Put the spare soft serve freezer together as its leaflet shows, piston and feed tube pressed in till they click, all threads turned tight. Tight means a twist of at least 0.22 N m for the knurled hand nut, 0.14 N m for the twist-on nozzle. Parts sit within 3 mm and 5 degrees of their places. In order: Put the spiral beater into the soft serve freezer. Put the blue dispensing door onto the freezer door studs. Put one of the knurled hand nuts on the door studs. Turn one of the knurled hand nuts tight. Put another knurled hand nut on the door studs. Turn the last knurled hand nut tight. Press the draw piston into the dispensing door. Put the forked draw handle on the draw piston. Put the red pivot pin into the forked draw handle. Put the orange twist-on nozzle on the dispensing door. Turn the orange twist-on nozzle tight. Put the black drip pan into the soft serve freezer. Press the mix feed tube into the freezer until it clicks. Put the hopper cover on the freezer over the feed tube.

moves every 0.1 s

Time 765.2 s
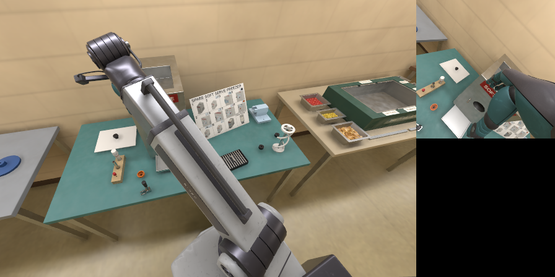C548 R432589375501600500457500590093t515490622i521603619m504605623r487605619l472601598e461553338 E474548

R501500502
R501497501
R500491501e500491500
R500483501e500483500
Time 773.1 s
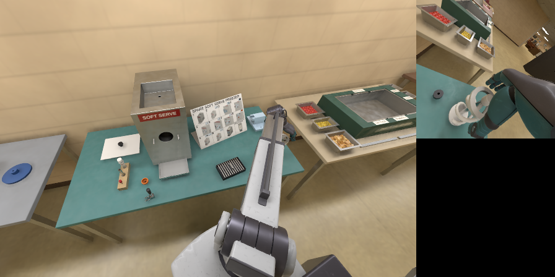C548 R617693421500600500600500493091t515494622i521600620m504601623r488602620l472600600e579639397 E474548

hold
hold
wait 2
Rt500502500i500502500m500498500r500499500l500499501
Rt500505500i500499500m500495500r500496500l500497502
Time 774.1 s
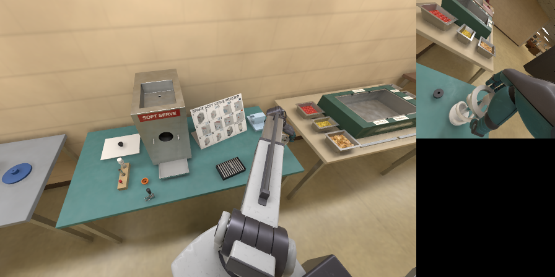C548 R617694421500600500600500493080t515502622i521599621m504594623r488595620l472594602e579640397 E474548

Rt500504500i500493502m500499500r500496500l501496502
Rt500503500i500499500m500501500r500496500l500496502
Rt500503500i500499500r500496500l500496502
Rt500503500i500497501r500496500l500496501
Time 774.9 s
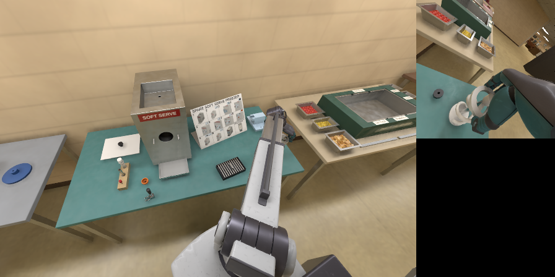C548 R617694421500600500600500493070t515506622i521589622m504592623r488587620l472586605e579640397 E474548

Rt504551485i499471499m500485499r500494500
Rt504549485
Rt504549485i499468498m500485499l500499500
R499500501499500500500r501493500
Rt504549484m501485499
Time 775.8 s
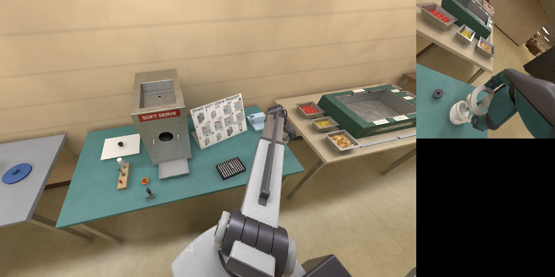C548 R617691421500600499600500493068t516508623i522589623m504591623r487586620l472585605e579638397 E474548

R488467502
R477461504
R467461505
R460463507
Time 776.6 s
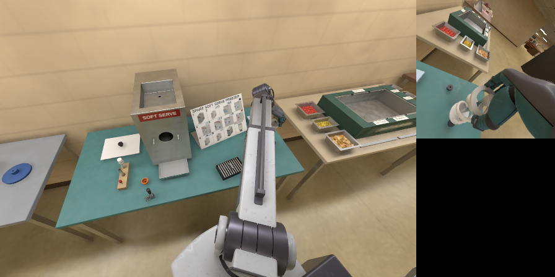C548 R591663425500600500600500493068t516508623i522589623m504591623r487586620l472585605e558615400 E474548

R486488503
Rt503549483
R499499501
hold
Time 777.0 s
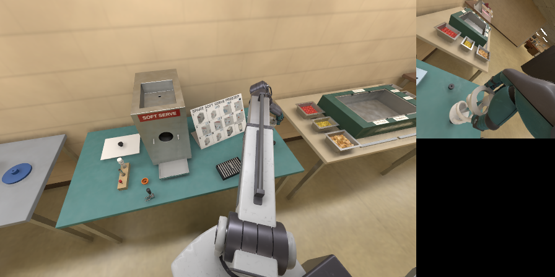C548 R589661426500600500600500493068t516508623i522589623m504591623r487586620l472585605e555612400 E474548

hold
B500503499
B500509498
B500516498
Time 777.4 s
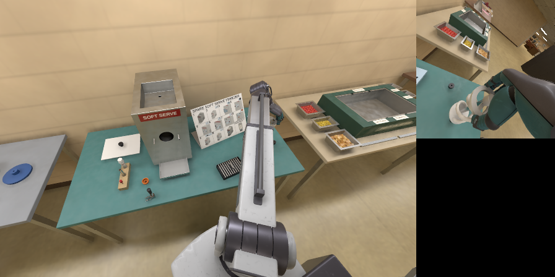C549 R588660428500600499600500494068t516508623i522589623m504592623r487587620l472585605e553611402 E474548

B500522497
B501528495
B501534494
B501540493
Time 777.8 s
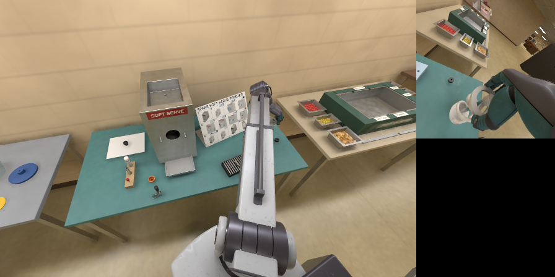C549 R585664427500600499600500492068t516508623i522589623m504592623r487587620l472585605e552615402 E474548

B501546492
B501551491
B501556490
B501560490
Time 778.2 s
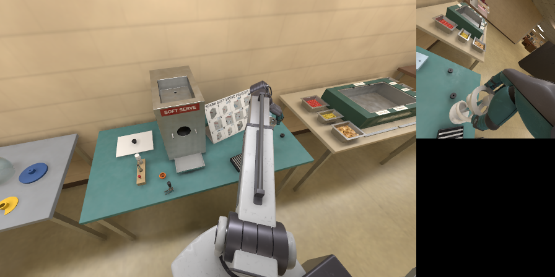C548 R587661426500600500600500492068t516508623i522589623m504592623r487587620l472585605e554612402 E474548

B501564489
B501568488
B501570488
Rt502549483 B501572488
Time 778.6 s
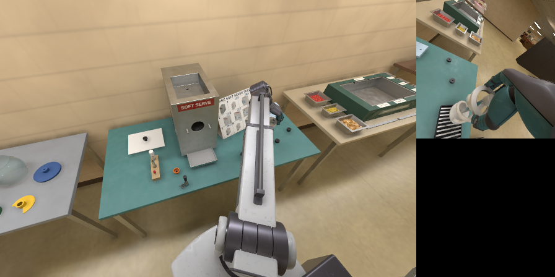C547 R585657429500600500600500492068t516508623i522589623m504592623r487587620l472585605e554608405 E474548

B502573488
B502575487
B502575487
B502576487
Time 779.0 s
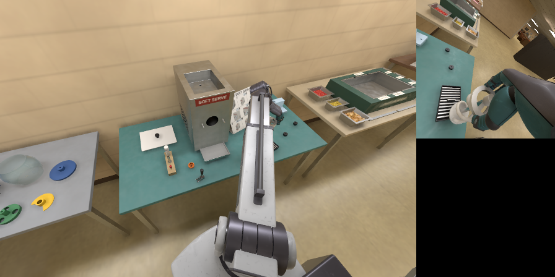C548 R587659425500600500600500492068t515508623i522589623m504592623r487587620l472585605e556611402 E474548

B501575487
B501573487
B502571488
B502568489
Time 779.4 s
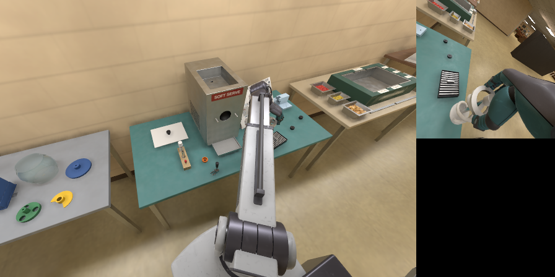C549 R592661424500600500600500492068t514508623i522589623m504592623r487587620l472585605e561612401 E474548

B501566489
B501562489
B501558490
B501554491
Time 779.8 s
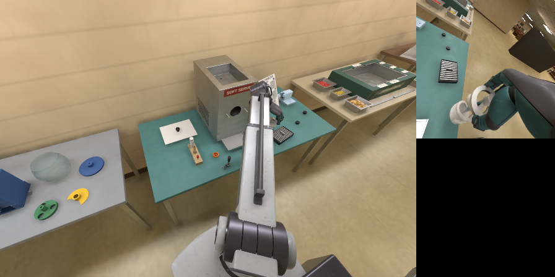C549 R587659425500600500600500492068t514508623i522589623m504592623r487587620l472585605e553610400 E474548

B501549492
B501544492
B501537493
B500532494
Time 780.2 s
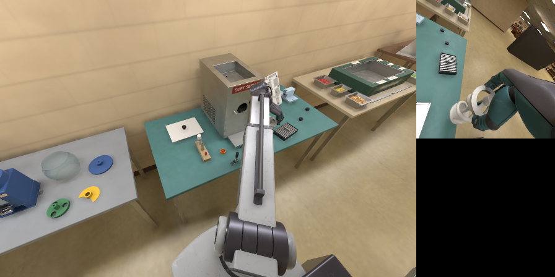C549 R589659430500600500600500493068t514508623i522589623m504592623r487587620l472585605e557610405 E474548

B500525496
B500519497
B500512498
B500506499
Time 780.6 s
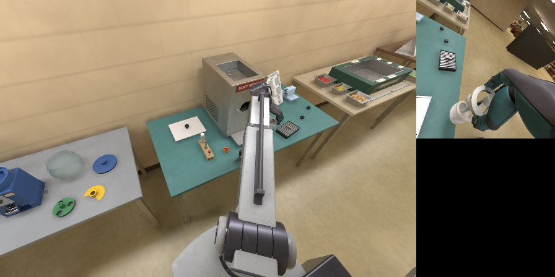C548 R589658426500600500600500493068t514508623i522589623m504592623r487587620l472585605e556609401 E474548

hold
hold
hold
hold
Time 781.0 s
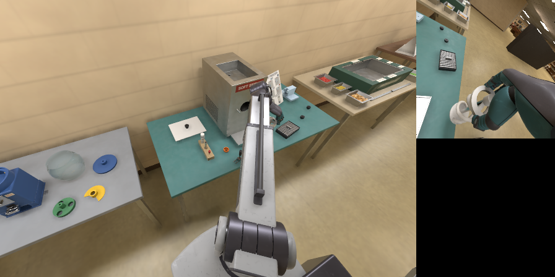C548 R589658426500600500600500493068t514508623i522589623m504592623r487587620l472585605e555609401 E474548

R499501499501503505500
R499504498503507510500
R501506498504509513500
R503507497504510515500t504549483i498469498r502493500
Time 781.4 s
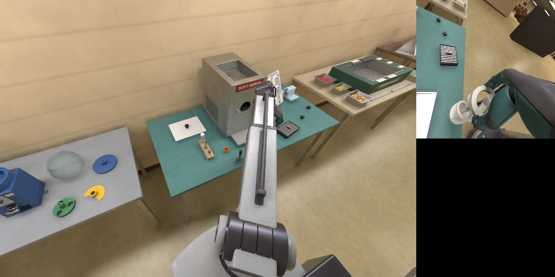C548 R589661426486599505597515483068t514508623i522589623m504592623r487587620l472585605e560609401 E474548

R504508497504511516500
R504508497504511516500
R504507497504510516500
R504507497504510516500
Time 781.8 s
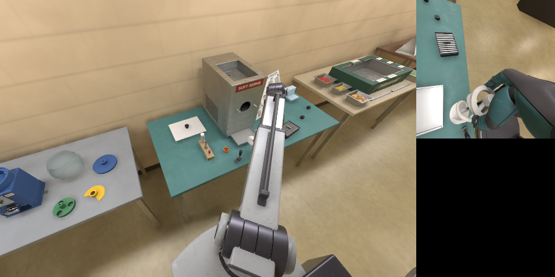C548 R590664425464592515587538470068t515508623i521589623m504592623r488587620l472585605e571609399 E474548

R504508497505510515500
R503508497505511515500
R503508496506510515500
R503508497508510515500
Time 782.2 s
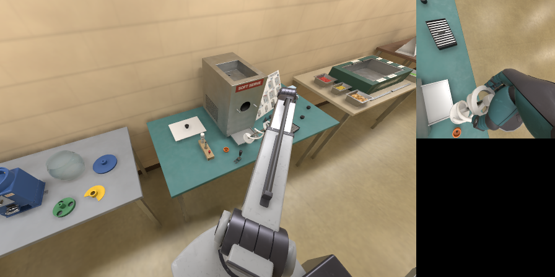C548 R591667424450583527574556463068t515508623i521589623m504592623r488587620l472585605e582611395 E474548

R502507497509510514500
R501506497509510513500
R501507497510511513500
R501508497510511514500
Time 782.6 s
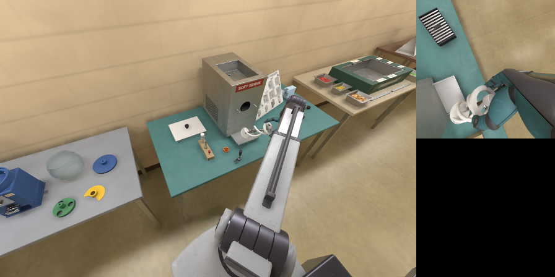C548 R591671423441565548552576462068t515508623i521590623m504592623r488587620l472585605e590616387 E474548

R501507498510510513500
R501507498510510513500t505549483i498469498r501493500
R500507498511510513500
R500507498511510513500
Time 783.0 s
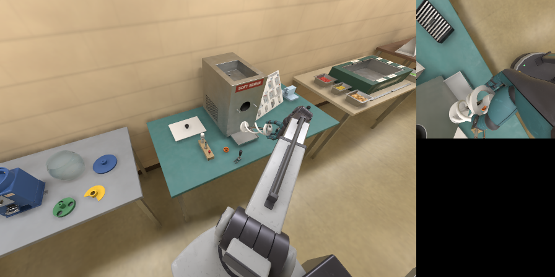C548 R591674423439545565532589469068t516508623i521590622m504592623r488587620l472585605e595624377 E474548

R499507499512509512500
R498506499514509511500
R498505500515509510500
R498506500515508510500
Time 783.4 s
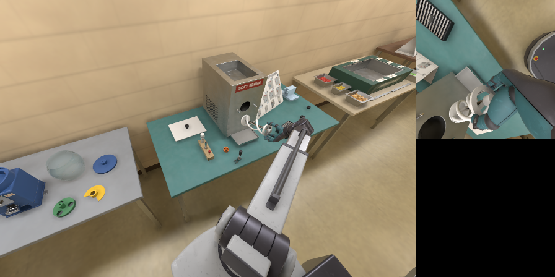C548 R591675424443521580514598484068t516508623i521590622m504592623r488587620l472585605e597633368 E474548

R497506500515508510500
R497506501515508510500
R497506501515508510500
R497506503514508510500t502548483m501484499
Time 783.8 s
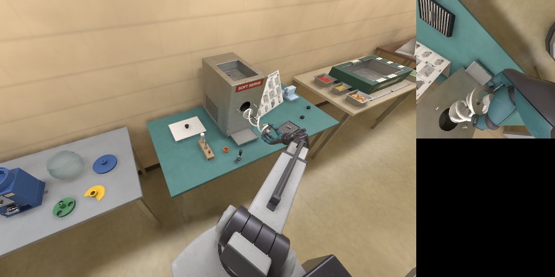C548 R591677424452496588499600504068t516509623i521590622m504592623r488587620l472585605e596644360 E474548

R493504509511506508500
R491502515508504505500
R492501512
hold
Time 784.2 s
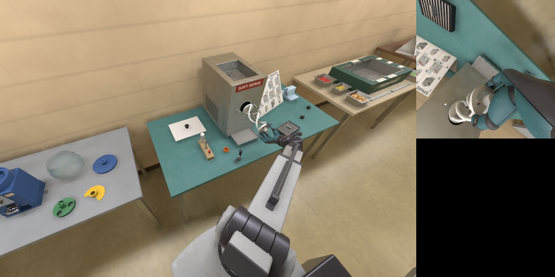C548 R588678429457485589494599513068t516509623i521590622m504592623r488587620l472585605e593650360 E474548

hold
R499499501501500501500
hold
R499500501
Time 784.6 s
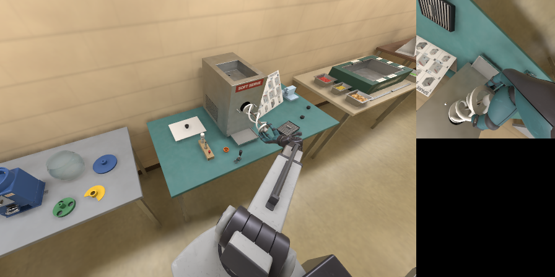C548 R588678429457485589493599513068t516509623i521590622m504592623r488587620l472585605e593650360 E474548

Rt501548483
hold
hold
R499499501502500500500
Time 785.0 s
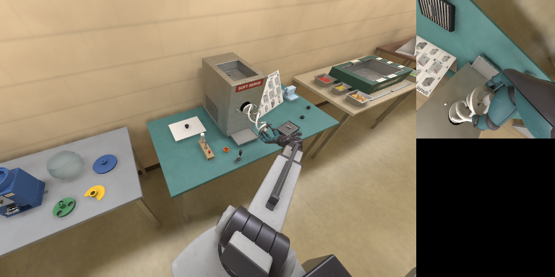C548 R588678429457485589493599513068t515509623i521590622m504592623r488588620l472585605e593651360 E474548

hold
hold
R498500499503499502500
R498500498505498502500
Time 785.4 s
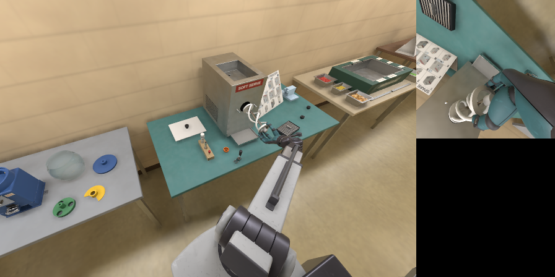C548 R588678428457482588492598516068t514509623i521590622m504592623r488588620l472585605e593651360 E474548

hold
R499499500502499501500
hold
hold
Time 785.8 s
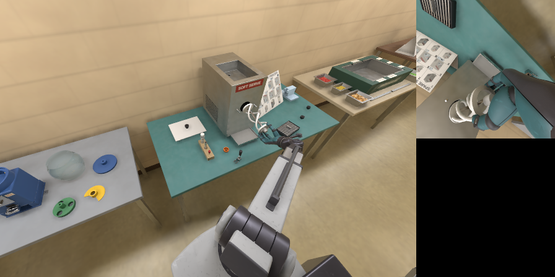C548 R588678428456480587491598518068t514509623i521590622m504592623r488588620l472585605e594653359 E474548

hold
hold
hold
R497500505
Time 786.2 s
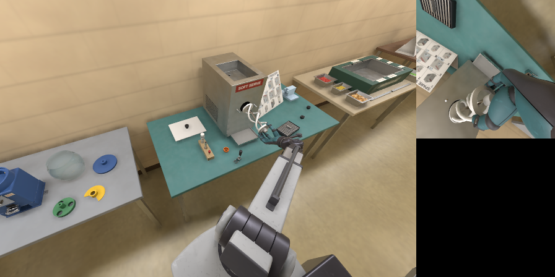C548 R588678428456480587491598518068t514509623i521590622m504592623r488588620l472585605e594653359 E474548

R494501510501499500500
R494501511
R495500509
R496501506
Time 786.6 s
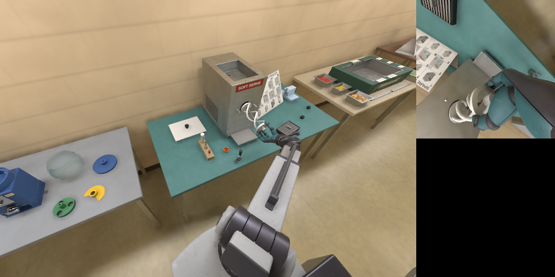C548 R586678432455480587492598518068t514509623i521590622m504592623r488588620l472585605e593653362 E474548

R497503505
R497503504500500500500
R497501504
R497498505499500500500
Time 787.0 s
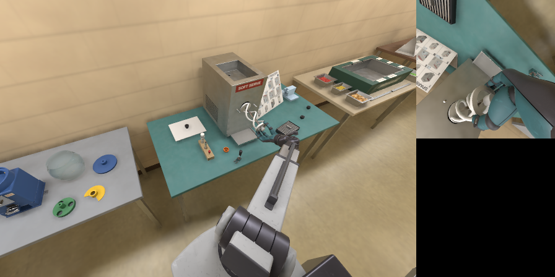C548 R585679433455481587492598517068t514509623i521590622m504592623r488588620l472585605e592654364 E474548

R497497506499500499500
R498497504
hold
hold
hold
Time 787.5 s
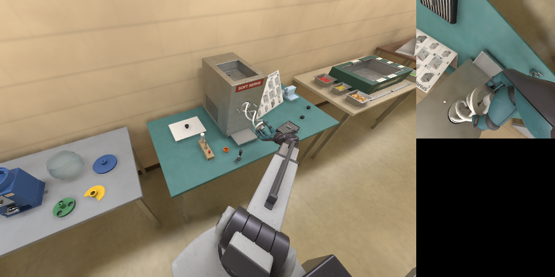C548 R585679434454483587493598516068t514509623i521590622m504592623r488588620l472585605e592652365 E474548

R496495507498500499500
R493490513496500498500
R491488516495500498500
R490488518495500498500
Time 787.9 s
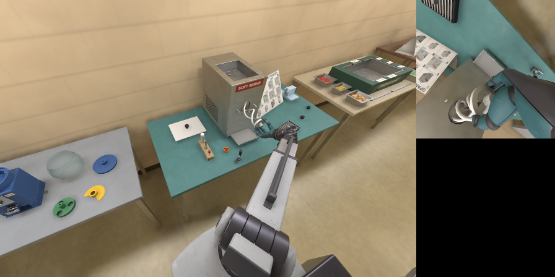C548 R583676438454487588495599512068t514509623i521590622m504592623r488588620l472585605e590648370 E474548

R488489523496500498500
R485491528497500499500
R484493530498500499500
R485495530
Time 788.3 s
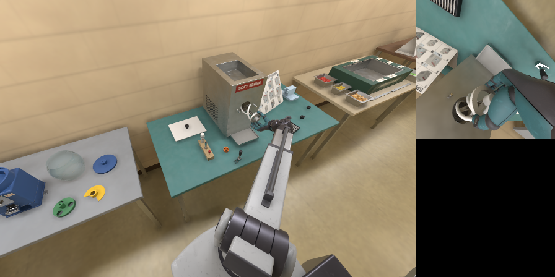C548 R578672449454495589498600504068t514509623i521590622m504592623r488588620l472585605e585642381 E474548

R485497530
R485499529
R485499529
R484499529
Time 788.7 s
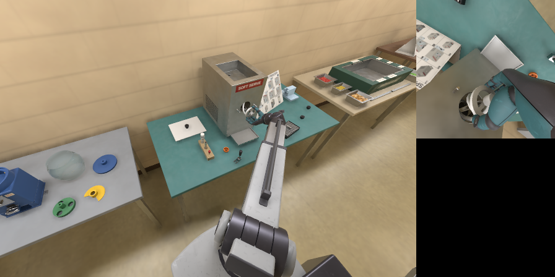C548 R571672462454496589499600504068t514509623i521590622m504592623r488588620l472585605e581642392 E474548

R485499528
R487499525
R492499515
hold
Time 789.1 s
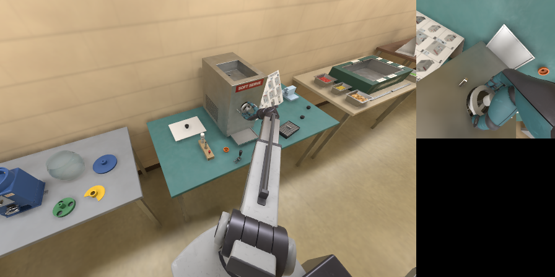C548 R567672471454496589499600504068t514509623i521590622m504592623r488588620l472585605e577642401 E474548

hold
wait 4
R500499500t504547483i500469498r500492500
hold
hold
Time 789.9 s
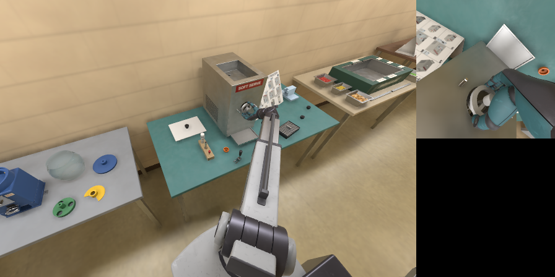C548 R567672471454496589499600504068t515509623i522590622m504593623r487588620l472585605e577642401 E474548

hold
R499500500500500500500t501526495i499484501m500491500r500496500
Rt499500500i500499500m500499500r501500500
Rt500499500i500501500m500501500r500501500
Rl500501500
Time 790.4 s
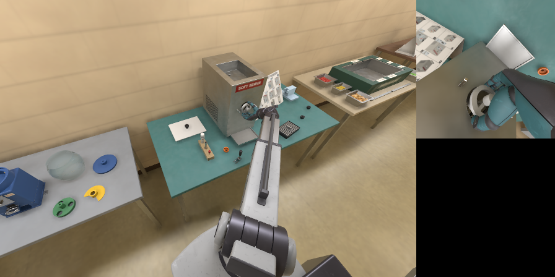C548 R567672471454496589499600504072t515506623i522592622m504594623r487589620l472585605e577642401 E474548

Rt500501500m500501500r500501500l500502499
Rt499500500i500499500m500501500r500501500
Rt500496499i500503499m500504500r500505500l500504498
Rt500490499i500505499m500509500r500509500l500508497
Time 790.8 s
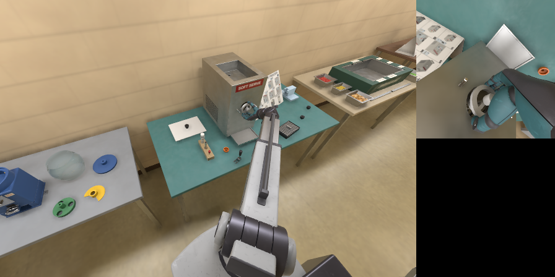C548 R567672471454496589499600504075t515506623i522595622m504597623r487591620l472588604e577642401 E474548

Ri499505499m500509500l500510497
Rt500495500i499503499m500505500r500505500l500505498
R500500499499498500500i499500500m500500499r500501500l500502499
R501501496498494499500i500498501m500498500l500501500
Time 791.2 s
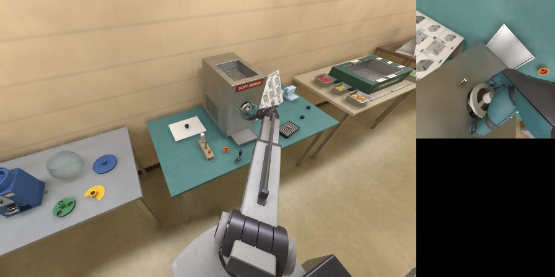C548 R567672471453496588498600504090t515497622i521600620m504604623r487599620l472596601e578642401 E474548

R502502493498491499500m500497500l501499501
R502502493498490499500m500497500l500499500
R502502494499492499500t500503500i500498501m500497500r501498500l500502499
R501502496499494499500t500506500i500495501m500494500r501495500l499500500
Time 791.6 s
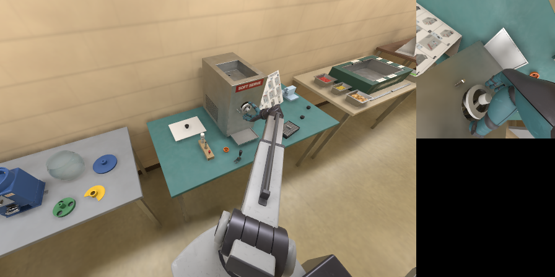C548 R567672468443499582499600501087t515497622i521598621m504601623r487599620l472596602e583641402 E474548

R500501497499495499500t500509500i500492502m500492500r500492499l500497502
R500500498t500511500i500490502m500490500r500490499l500493503
R500501499499498500500t500510500i500491501m500489500r500490500l501492503
Rt500508500i500491500m500489500r500490500l501491503
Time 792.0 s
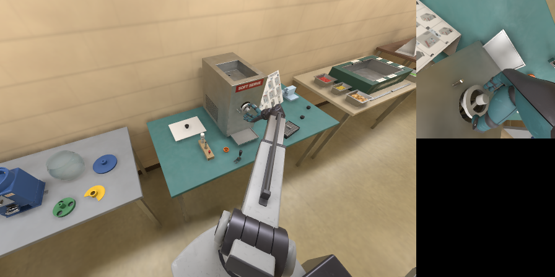C548 R568673466439500579500600500063t515510622i521586623m504589623r488587619l472590604e585641403 E474548

R499500501t500498500i500497500m500495500r500495500l500498501
Rt500497500i500497500m500495500r500495500l500499500
Rt500499500i500495500m500495500r500495500l500498501
Rt500503500i500496500m500495500r500495500l500498501
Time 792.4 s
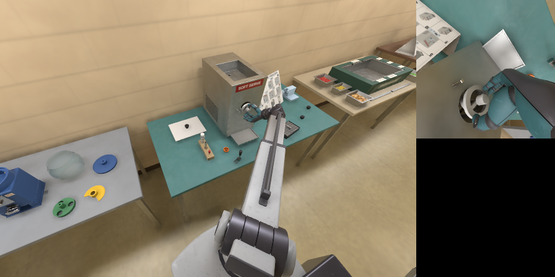C548 R568673467438500579500600500056t515510622i521580623m504581623r488579619l472586605e585641403 E474548

Rt500505500i500497500m500495500r500495500l500499500
Rt500506500i500495500m500495500r500495500l500497501
Ri500495500m500495500r500495500l500496501
Rt500504500i500494500m500495500r500495500l500495501
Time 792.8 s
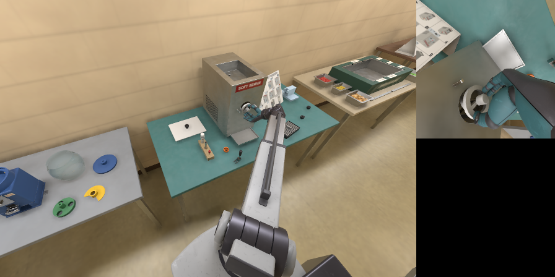C548 R568673467438500579500600500044t515516622i521574623m504575623r488573619l472583606e585641403 E474548

Rt500503500i500494500m500495500r500495500l500495501
Rt500503500i500494500m500495500r500495500
Rt500505500i500494500m500495500r500495500
Rt500506500i500494500m500495500r500495500l500496501
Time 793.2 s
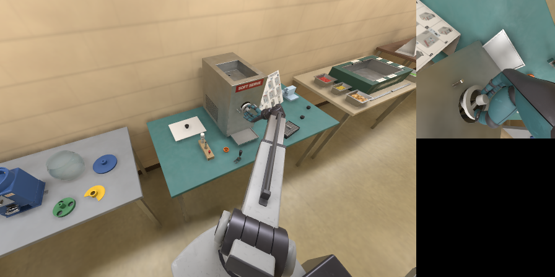C548 R568673467438500579500600500033t515520622i521567623m504568623r488566619l472578607e585641403 E474548

Rt500506500i500493499m500495500r500495500l500495501
Rt500506500i500498500m500495500r500495500
Rt500506500m500495500r500495500l501495500
Rt500506500m500495500r500495500l501497500
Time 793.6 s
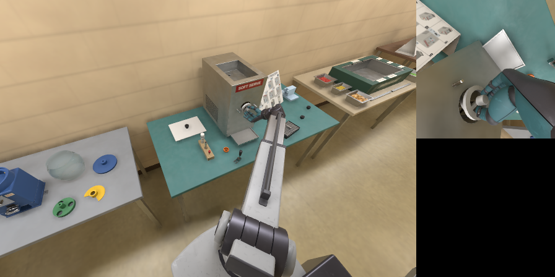C548 R568673467438500579500600500022t515527623i521565623m504562623r488560619l472572608e585641403 E474548

Rt500506500m500495500r500495500l500497500
Rt500506500m500499500r500495500l500496500
Rt500504500r500495500
Rt500508497i500494499m500496498r499500500l500494500
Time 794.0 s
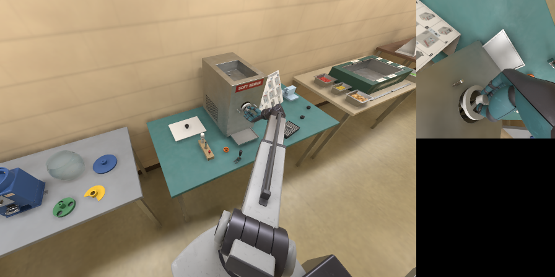C548 R568673467438500579500600500016t515532623i521565623m504561624r488554620l472567608e585641403 E474548

Rt501515494i499489498m500493497r500502500l500492500
Rm500493497r500502500l500491500
Ri499489498m501493498l500493499
Rt502515495r500499500
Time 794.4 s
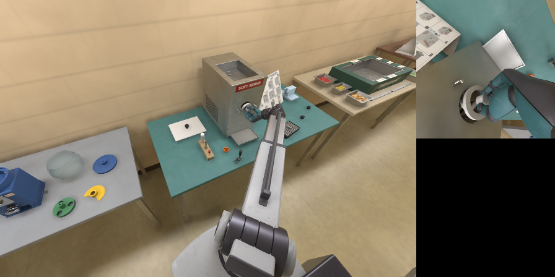C548 R568673467438500579500600500014t515533622i521564623m503559623r487555620l472559608e585641403 E474548

Rl500499500
hold
hold
hold
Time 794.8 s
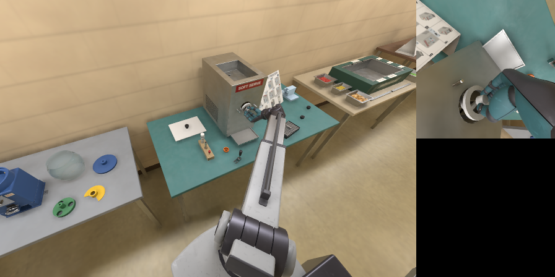C548 R568673467438500579500600500014t515532622i521563623m504559623r487554620l472557607e585641403 E474548

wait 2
R499498502
R498497503
R497497505
R496497506
